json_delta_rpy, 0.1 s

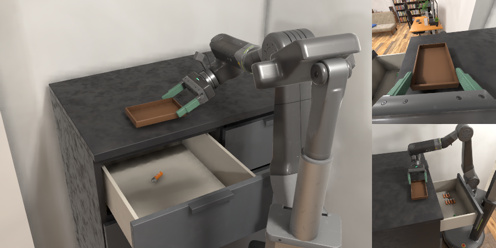R 314 414 232, -60 67 -44, 74 67 0, 100. Camera -800 39 841, 83 25 -50, 28 -96 -1

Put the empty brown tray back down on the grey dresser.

{"arm": {"position": {"x": 0.0, "y": 0.4, "z": -3.0}, "grip": 0.78}}
